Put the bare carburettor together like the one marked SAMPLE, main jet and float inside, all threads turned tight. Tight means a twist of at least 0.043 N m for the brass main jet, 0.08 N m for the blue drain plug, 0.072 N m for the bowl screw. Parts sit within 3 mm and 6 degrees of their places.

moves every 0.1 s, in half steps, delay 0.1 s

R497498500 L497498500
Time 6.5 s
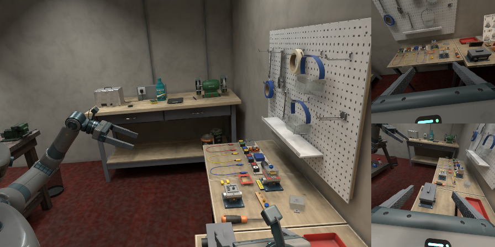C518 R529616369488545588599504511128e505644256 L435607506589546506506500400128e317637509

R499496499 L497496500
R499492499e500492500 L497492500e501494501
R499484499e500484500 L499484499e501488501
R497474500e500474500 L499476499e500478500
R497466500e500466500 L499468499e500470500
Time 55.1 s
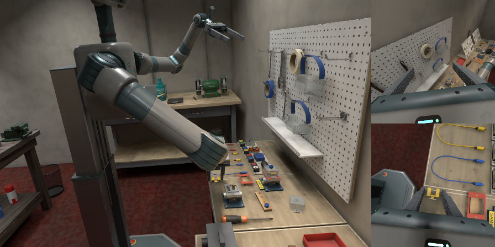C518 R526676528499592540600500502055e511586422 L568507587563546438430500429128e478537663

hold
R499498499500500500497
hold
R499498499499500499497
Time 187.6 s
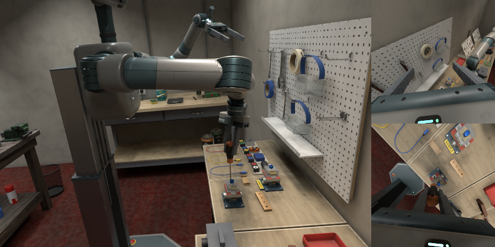C518 R540625494484598488564501423033e532530424 L568507587563546438430500429128e478537663

R498500496501634499500
R498500496500642500500
R499500499499642499500e479508443
R500500497499638499500
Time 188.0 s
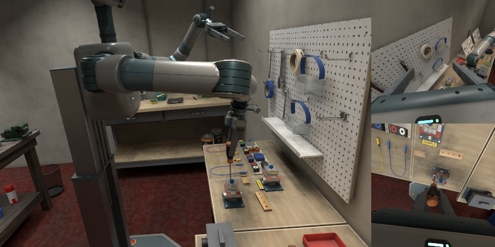C518 R540625493481598504488502401032e528532412 L568507587563546438430500429128e478537663

R499500499499634499500e481498453
R498500496500628500500
R498500496500626500500
R498500496500622500500
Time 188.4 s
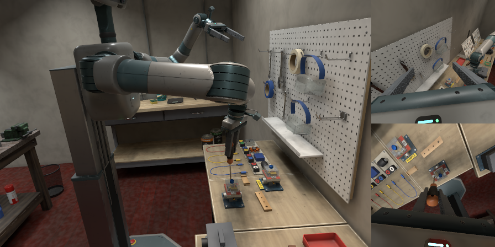C518 R540625493488598515427502431032e526532406 L568507587563546438430500429128e478538663

R497500497500620500500
R499500499500618500500e492510488
R499500499500616500500
R499500499500616500500
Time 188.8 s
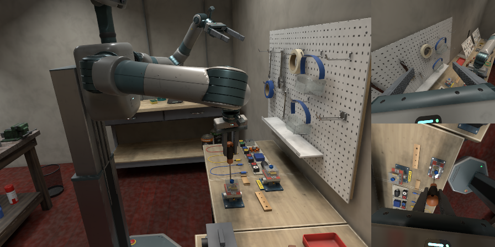C518 R540625493502598519400502503032e523534400 L568507587563546438430500429128e478537663

R499500499500616500500
R499500499500620500500
R499500499500624500500
R497500497500628500500e510542536
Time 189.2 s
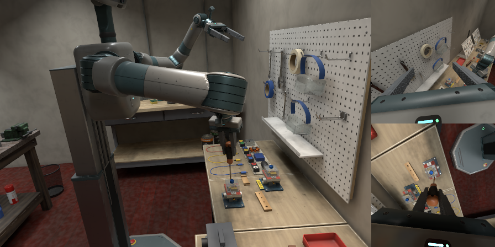C518 R540625493513598515419502559033e523538401 L568507587563546438430500429128e478537664

R497500497500632500500
R497500497500634500500e514542553
R499500499500638500500
R499500499500640500500e513540557
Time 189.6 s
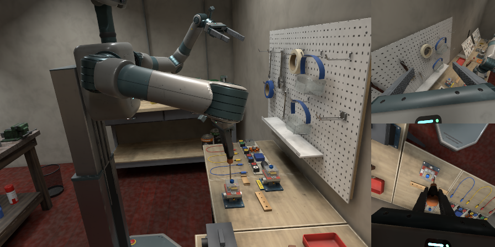C518 R540625493519598502481502598033e525545408 L568507587563546438430500429128e478537663

R497500500501642499500
R497500500501640499500
R496500499501620499500e501540541
R497500500501594499500
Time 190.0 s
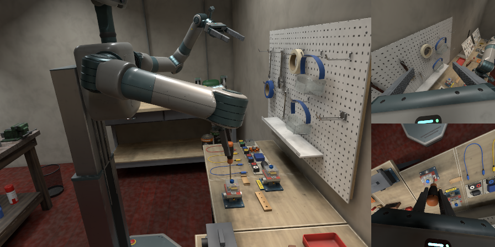C518 R540625494513598485567502574032e526554419 L568507587563546438430500429128e478537663

R497500497501556499500
R499500499501528499500
hold
R499500499
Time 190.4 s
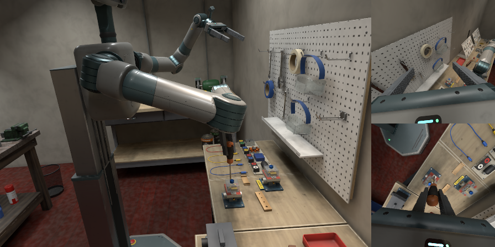C518 R540625494508598482588502548032e526556421 L568507587563546438430500429128e478537663

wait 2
R499496499
R500494497500496500500
R500492497500476500500
R500490497501450499500e504476487
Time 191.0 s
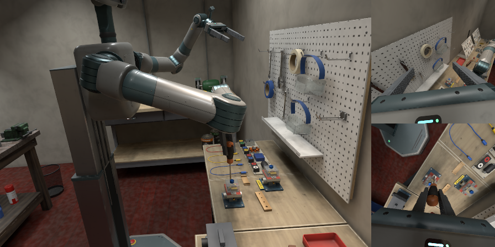C518 R540625494508598482587502549032e526556421 L568508587563546438430500429128e478537663

R497492497501412499500e503464473
R497494497500384500500
R497496497500366503500
R497496497500360503500
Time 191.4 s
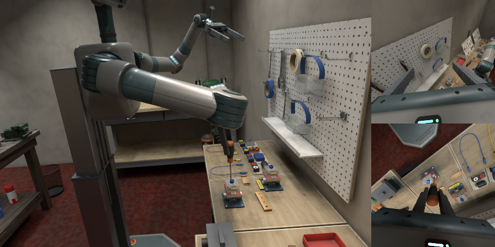C518 R540624493515598487560501580032e526551417 L568507587563546438430500429128e478537663

R498498496501360501500e487460445
R497498497500362500500
R499498499501366499500e491444451
R497498500500368500500e494440459
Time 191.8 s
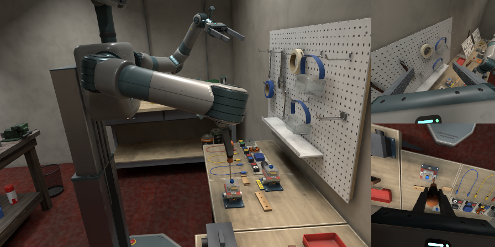C518 R540624493519598502484502599032e525545408 L568507587563546438430500429128e478537663

R499496499500372500500
R499496499500376500500
R500496497500380500500e496464483
R498498496501382499500
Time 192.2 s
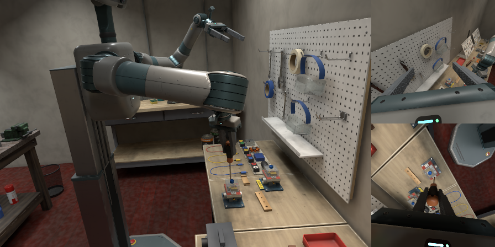C518 R540624494512598514421501561032e523536402 L568507587563546438430500429128e478538663

R500498497501384499500
R497498497501384499500
R499498499500382500500
R499498499500380500500e515484528
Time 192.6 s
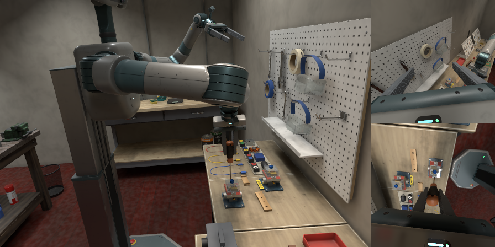C518 R540624493499598519401501489032e524531402 L568507587563546438430500429128e478537664

R499498499500378500500
R497498500501376499500
R499496499501372499500
R496498499501366499500e522500556
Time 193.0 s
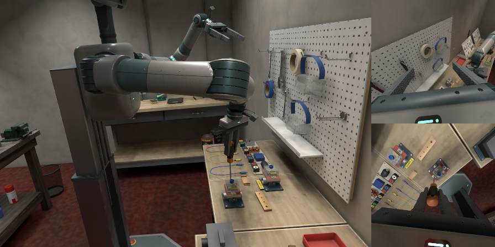C518 R540624493488598515426501433032e526530406 L568508587563546438430500429128e478538663

R497498497500362500500
R496498499500358500500e524492568
R499498499500358500500
R499498499501360499500
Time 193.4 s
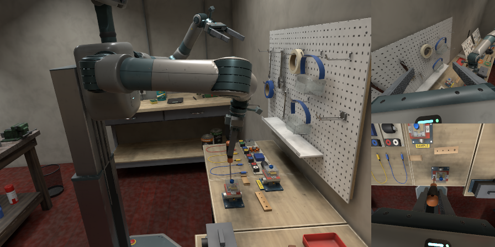C518 R540624493481598502495501400032e530529415 L568507587563546438430500429128e477537664

R499500499501380499500e513494545
R497502497500406500500
R497504497500444500500
R498508496500476500500
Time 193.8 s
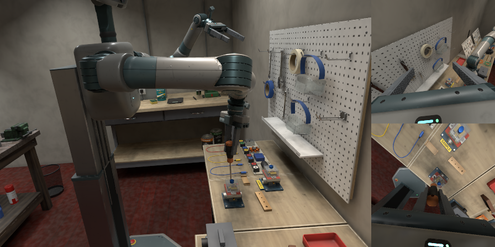C518 R540624494484598489563501422032e532528423 L568508587563546438430500429128e478537664

R499506499500514500500
R499506499500548500500
R499504499501588499500e492512471
R498504496501618499500
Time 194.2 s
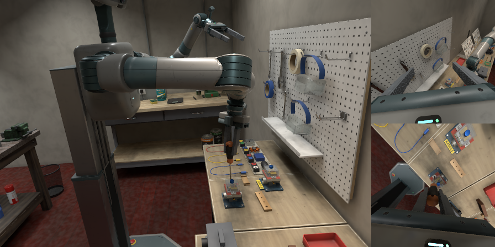C518 R540625494484598488564501423032e532529424 L568507587563546438430500429128e478537663

R498502496501636499500
R499502499500642497500e480510441
R499502499499642499500
R499502499499640499500e481502450
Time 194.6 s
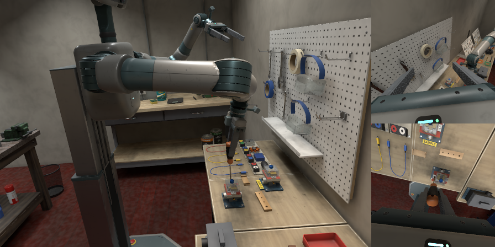C518 R540625493481598504488502401032e529531413 L568507587563546438430500429128e478538663

R500502497500636500500
R500502497500632500500
R500502497500626500500e483504463
R499502499500622500500e489496476
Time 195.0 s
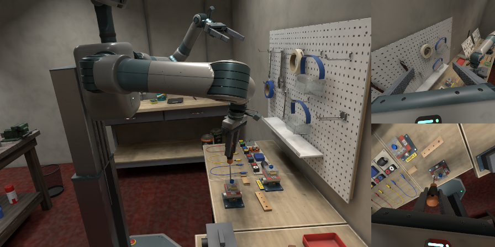C518 R540625493487598515428501431032e526531406 L568507587563546438430500429128e478537663

R499502499500618500500e494490486
R499502499500616500500
R497502497500616500500
R498502496500618500500
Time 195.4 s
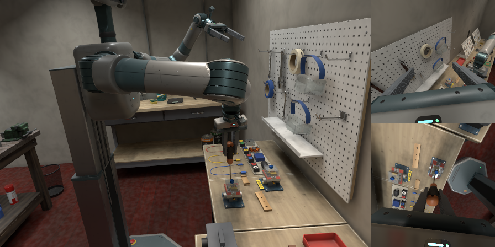C518 R540625494502598519400501501032e524530402 L568507587563546438430500429128e477537664

R498502496500620500500
R500502497500622500500e505534518
R499502499500624500500
R499502499500628500500
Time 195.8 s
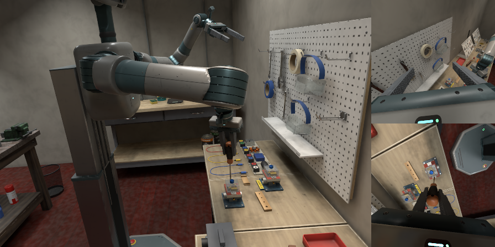C518 R540625493512598515418502557032e524534402 L568507587563546438430500429128e478537664

R497502497500632500500e513540542
R498502496501636499500
R498502496501640499500
R497502497501642499500e511546553
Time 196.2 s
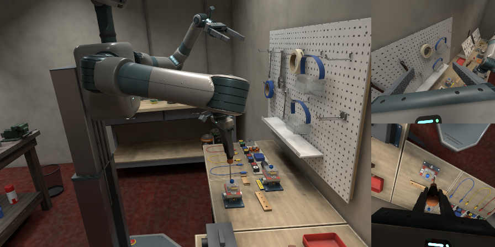C518 R540625494519598500489502599032e526543411 L568507587563546438430500429128e478538663

R497502497500644500500
R497502497500642500500
R497502497501624499500e502538537
R497502497501598499500
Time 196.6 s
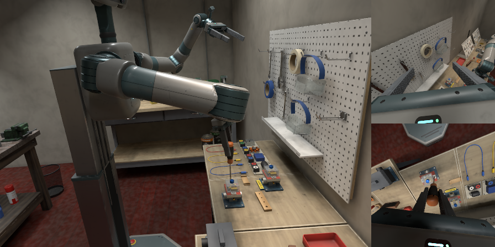C518 R540625494514598487557502582032e528548418 L568507587563546438430500429128e478538663

R497502497501562499500
hold
hold
hold
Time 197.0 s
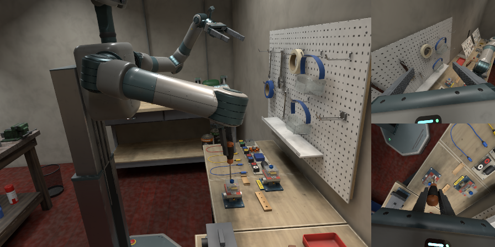C518 R540625493508598482587502549032e527552421 L568507587563546438430500429128e478537663

hold
R497498497
R497494497500498500500
R497492497500478500500
R499490499500452500500
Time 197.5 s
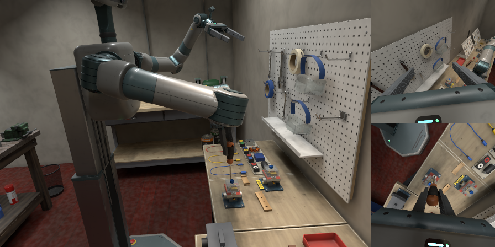C518 R540625493508598482587502549032e527552421 L568508587563546438430500429128e478538663

R499492499500414500500e502470480
R500494497501384499500e498462466
R500496497500366500500
R497498497500360500500
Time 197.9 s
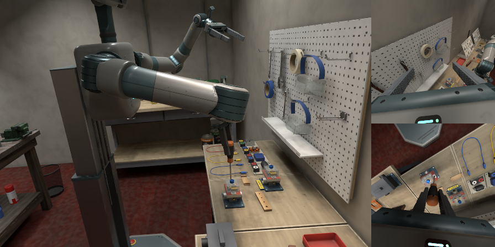C518 R540624493517598490543501590032e527546416 L568507587563546438430500429128e478537663

R497498497500360500500e489456447
R496498499500362500500
R497496500500366500500e491444457
R497496500500370500500e491446462
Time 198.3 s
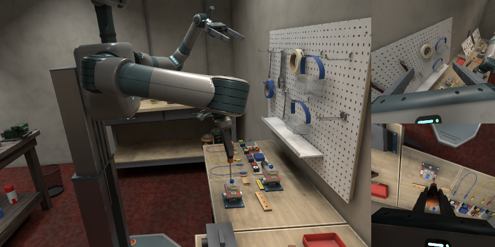C518 R540624493519598505465502594032e525539407 L568507587563546438430500429128e478537663

R499498499500376500500
R499498499500378500500
R499498499500380500500e497464486
R499496499500382500500
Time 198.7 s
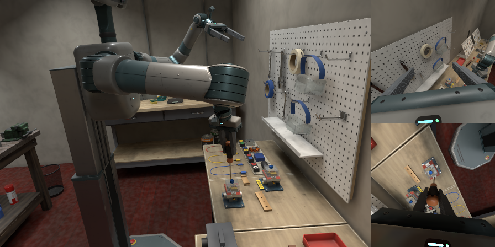C518 R540624494512598515416502555032e524533403 L568507587563546438430500429128e478537664

R499496499500384500500
R497498497500386500500
R497498497501386499500
R497498497501384499500e511492524
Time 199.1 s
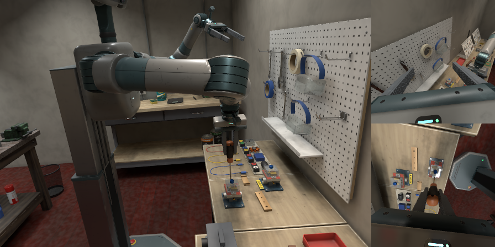C518 R540624494498598519402501482032e525527403 L568507587563546438430500429128e478537664

R499498499501380499500
R499498499500378500500
R496498499500372500500e521502549
R496498499500368500500
